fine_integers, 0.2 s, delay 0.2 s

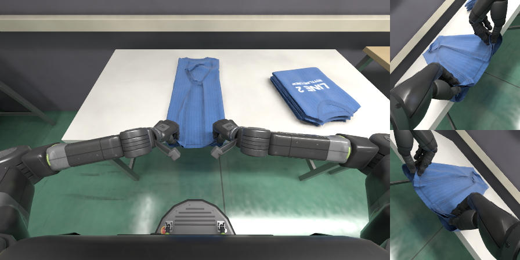R 401 -91 25, 13 5 -99, 90 41 14, 0, tips 15 37 126, 21 51 126, 2 52 127, -13 48 122, -28 48 109. L 396 85 26, 13 -6 -99, -89 43 -14, 0, tips 17 -41 125, 22 -54 127, 3 -46 124, -13 -47 122, -28 -49 109. Base. Head 0 52. Camera 101 0 534, 56 0 -83, 0 -100 0
40065,-9063,2546,16557,25700,1772,0,1516,3715,12579,2137,5084,12582,188,5184,12658,-1262,4773,12212,-2787,4850,10922,39630,8475,2552,-16275,25899,-1848,0,1687,-4094,12461,2180,-5425,12679,284,-4614,12420,-1269,-4652,12186,-2764,-4863,10937,0,0,0,15,9064

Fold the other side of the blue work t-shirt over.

39353,-9083,2482,16563,25721,1740,0,2138,8428,9811,1806,2525,11283,546,3655,11821,-1246,4701,12179,-2780,4846,10922,39031,8436,2469,-16250,25927,-1793,0,2102,-8334,9868,1820,-2478,11168,555,-3629,11834,-1272,-4657,12189,-2756,-4860,10938,12,-1,0,15,9052
